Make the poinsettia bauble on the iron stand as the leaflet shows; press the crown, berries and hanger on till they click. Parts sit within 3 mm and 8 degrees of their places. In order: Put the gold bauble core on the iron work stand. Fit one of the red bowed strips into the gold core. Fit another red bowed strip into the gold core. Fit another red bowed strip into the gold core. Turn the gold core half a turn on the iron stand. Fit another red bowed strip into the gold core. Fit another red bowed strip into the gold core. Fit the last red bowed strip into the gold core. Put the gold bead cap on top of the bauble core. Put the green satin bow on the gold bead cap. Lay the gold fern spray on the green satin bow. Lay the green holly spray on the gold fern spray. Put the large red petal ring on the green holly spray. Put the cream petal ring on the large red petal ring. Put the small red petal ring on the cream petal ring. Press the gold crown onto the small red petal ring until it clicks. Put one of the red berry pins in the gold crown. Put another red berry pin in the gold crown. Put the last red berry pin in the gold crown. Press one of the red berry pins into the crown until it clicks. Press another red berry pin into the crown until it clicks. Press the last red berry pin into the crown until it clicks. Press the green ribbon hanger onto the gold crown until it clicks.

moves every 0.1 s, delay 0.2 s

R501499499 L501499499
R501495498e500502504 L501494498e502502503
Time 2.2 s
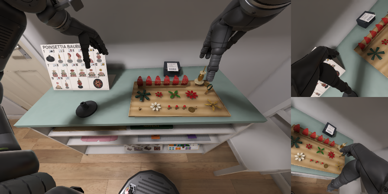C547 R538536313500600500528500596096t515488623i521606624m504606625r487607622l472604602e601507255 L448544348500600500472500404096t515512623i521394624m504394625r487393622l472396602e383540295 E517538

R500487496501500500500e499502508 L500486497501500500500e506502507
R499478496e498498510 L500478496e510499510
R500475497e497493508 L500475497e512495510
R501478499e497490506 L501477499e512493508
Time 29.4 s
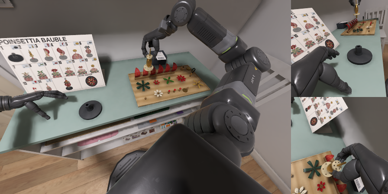C553 R509570372501600501417500556026t516524625i524565625m507564625r490543556l478542551e595549330 L395613314554584499454529416096t515512623i521394624m504394625r487393622l472396602e392587229 E457549

R453504469500497500500
R453506468500497500500
R453506468
R454507468501497500500e458487519
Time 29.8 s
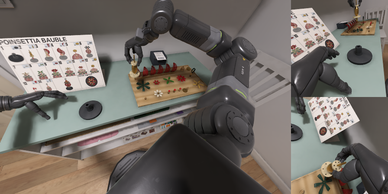C553 R487573358501600501414500552026t516524625i524565625m507564625r490543556l478542551e583545339 L395613314553584499453529416096t515512623i521394624m504394625r487393622l472396602e392587229 E457549

R454507468501497500500
R454506468500497501500
R454507468500497501500
R454507469500497500500
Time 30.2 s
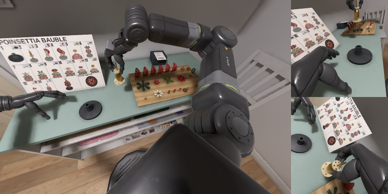C553 R468576345501600502413500548026t516524625i524565625m507564625r490543556l478542551e565540346 L395613314553584499453529416096t515512623i521394624m504394625r487393622l472396602e392587229 E457549

R454508469501497500500e445492504
R454508469
R455507469500498501500
R461507472500498501500t500515496m499494498
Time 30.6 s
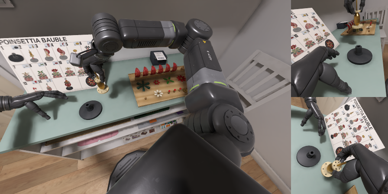C553 R448580332502600502411500545026t516524625i524565625m507564625r490543556l478542551e543538350 L395613314554584499454529416096t515512623i521394624m504394625r487393622l472396602e392587229 E457549

R469506478500498501500
R482507487
R493508494500499500500
R499506498
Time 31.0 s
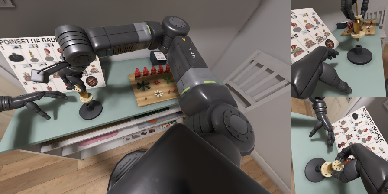C553 R432583322501600502409500542026t515524624i524565625m506565625r490543556l478542551e524537348 L395614314554584499454529416096t515512623i521394624m504394625r487393622l472396602e392587229 E457549

hold
R501499500
hold
hold
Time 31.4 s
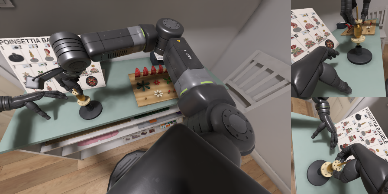C553 R430586320501600502409500542026t515524624i524565625m506565625r490543556l478542551e521539348 L395614314554584499454529416096t515512623i521394624m504394625r487393622l472396602e392587229 E457549

hold
R502499500
R502500501
Re501498500
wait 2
